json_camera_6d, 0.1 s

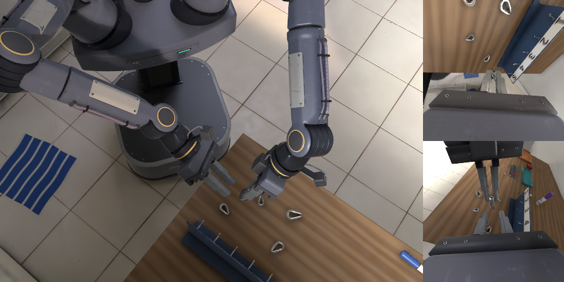R 35 105 1014, 68 66 31, -32 65 -69, 26. L 91 117 1003, -45 54 72, -31 66 -69, 9. Camera 1105, -1 -40 -92
{"right": {"position": [0.035, 0.105, 1.014], "rotation": [0.660, -0.367, -0.656, -0.319, 0.654, -0.686], "gripper": 0.026}, "left": {"position": [0.091, 0.117, 1.003], "rotation": [0.839, 0.529, 0.127, -0.310, 0.657, -0.687], "gripper": 0.009}}

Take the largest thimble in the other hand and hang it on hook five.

{"right": {"position": [0.038, 0.108, 1.015], "rotation": [0.660, -0.367, -0.656, -0.318, 0.654, -0.686], "gripper": 0.026}, "left": {"position": [0.091, 0.118, 1.003], "rotation": [0.839, 0.529, 0.127, -0.311, 0.657, -0.687], "gripper": 0.000}}
